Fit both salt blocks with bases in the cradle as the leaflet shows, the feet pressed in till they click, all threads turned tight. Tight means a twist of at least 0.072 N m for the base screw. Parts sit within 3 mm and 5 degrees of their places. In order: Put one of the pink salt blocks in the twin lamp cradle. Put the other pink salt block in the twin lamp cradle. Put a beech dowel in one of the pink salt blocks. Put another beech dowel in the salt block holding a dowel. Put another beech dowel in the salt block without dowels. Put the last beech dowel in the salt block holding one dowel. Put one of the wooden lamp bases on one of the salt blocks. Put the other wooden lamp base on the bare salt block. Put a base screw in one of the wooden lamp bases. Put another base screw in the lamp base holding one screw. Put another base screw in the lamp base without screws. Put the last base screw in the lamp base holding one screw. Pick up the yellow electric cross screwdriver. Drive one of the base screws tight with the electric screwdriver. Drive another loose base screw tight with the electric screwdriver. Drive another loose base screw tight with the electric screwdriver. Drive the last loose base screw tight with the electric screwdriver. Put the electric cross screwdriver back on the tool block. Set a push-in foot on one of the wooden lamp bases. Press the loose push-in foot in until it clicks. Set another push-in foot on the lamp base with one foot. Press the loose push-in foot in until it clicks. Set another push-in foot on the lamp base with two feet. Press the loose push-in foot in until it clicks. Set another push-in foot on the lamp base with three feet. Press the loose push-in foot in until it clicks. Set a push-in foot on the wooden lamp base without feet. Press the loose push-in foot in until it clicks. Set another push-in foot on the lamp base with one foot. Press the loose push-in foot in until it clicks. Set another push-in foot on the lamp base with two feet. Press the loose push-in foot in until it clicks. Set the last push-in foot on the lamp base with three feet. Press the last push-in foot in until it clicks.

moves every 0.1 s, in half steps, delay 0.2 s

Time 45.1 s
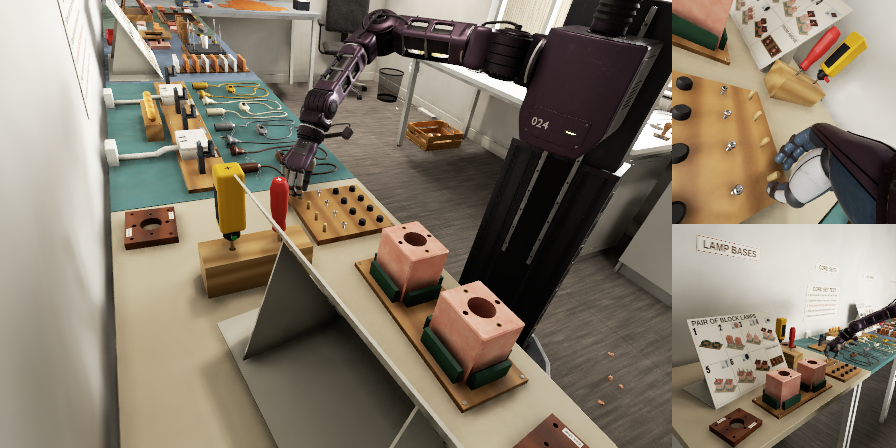C534 R489621450500600500459500409022t512522604i520557605m505556605r492534556l482533550e531542519

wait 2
Rt500505500i500495500m500496500
hold
Rt500505500i500495500m500496500
Rt500504500i500495500m500496500
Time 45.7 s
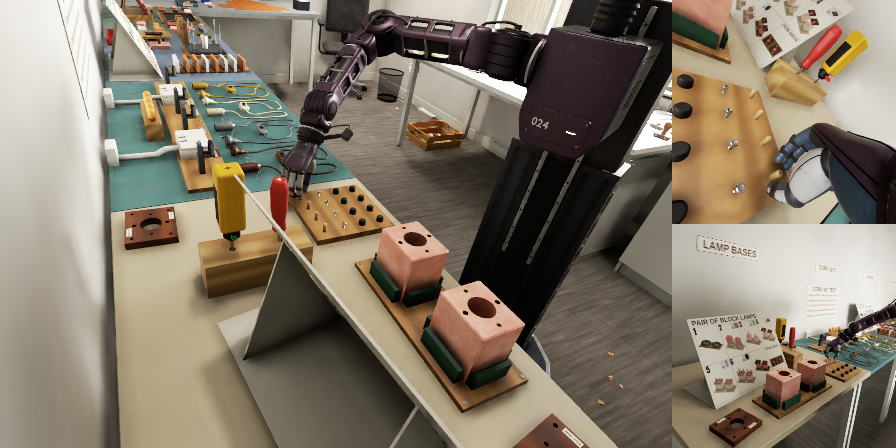C534 R490621450500600500459500409020t512523604i520556605m505555605r492534556l482533550e530543518

Rt500504500i500495500m500496500
Rt500504500i500495500m500496500
Rt500504500i500495500m500496500
Rt500504500i500494500m500496500
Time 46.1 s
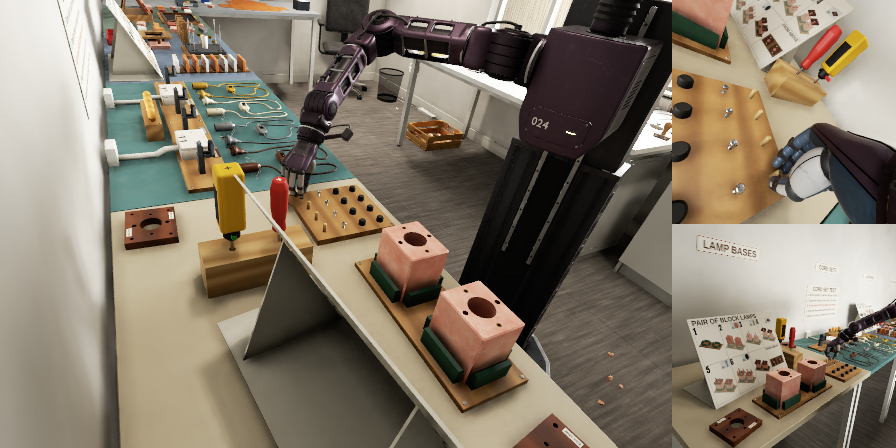C534 R490621450500600500459500409008t512529604i520549606m505550605r492534556l482533550e530543518

Rt500502500m500496500
Ri500497499m501500500
Rt501505498m500499499r500500499l501500499
Rr500500498l500500498
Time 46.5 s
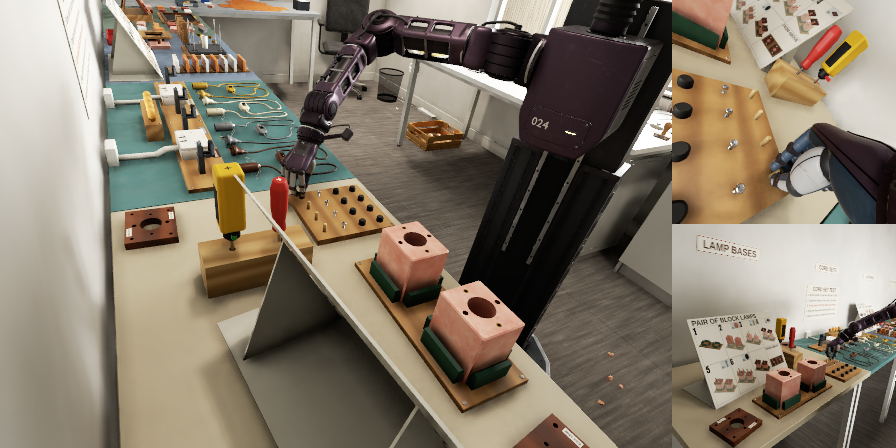C534 R490621450500600500459499409001t512531605i520544606m505546605r492534556l482533550e530543518

R501498498t501507498i500499500m500497499
R501484498i500501501m500495499r500500498l500500498
R501468498
R505450496
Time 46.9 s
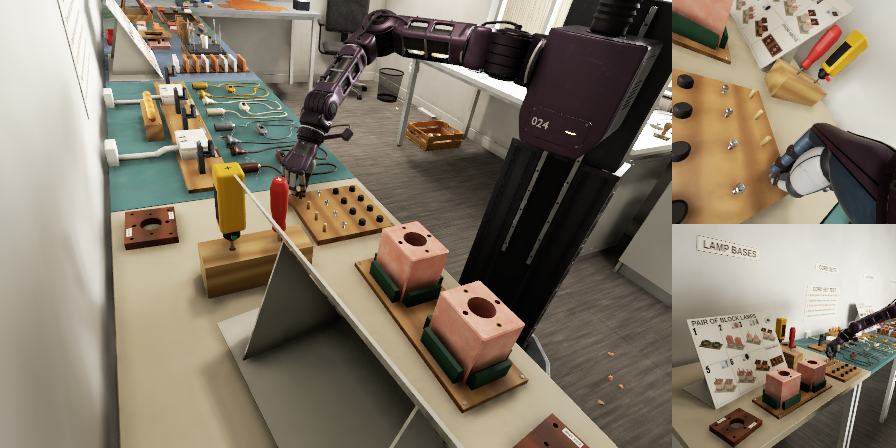C534 R490621450500600500459500409000t513532604i520540605m505547605r492534554l482533549e530543518

R510436491m500496498r500501499
R523424477
R534418459
R546422443
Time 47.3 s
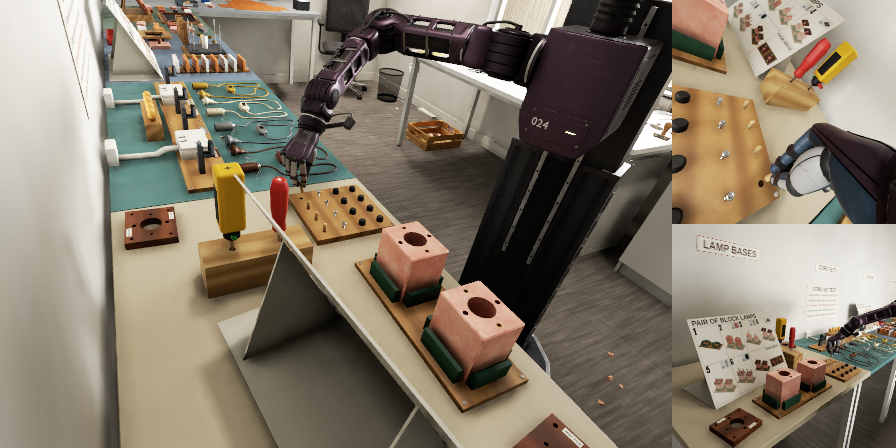C534 R490612449500600499459499409000t513533605i519541605m505546606r492534553l482533548e532542522

R556432432
R564444424
R567454421
R568462418
